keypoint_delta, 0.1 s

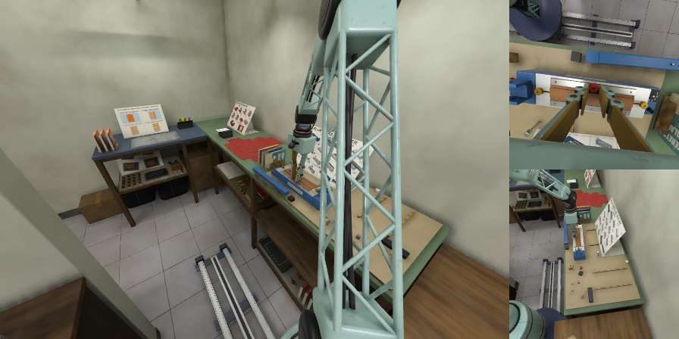R 233 540 804, -1 100 -1, -52 1 85, 27. Base. Camera 648, 0 53 85, 100 0 0

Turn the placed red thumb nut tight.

R480500484500500506504500498 B500500500
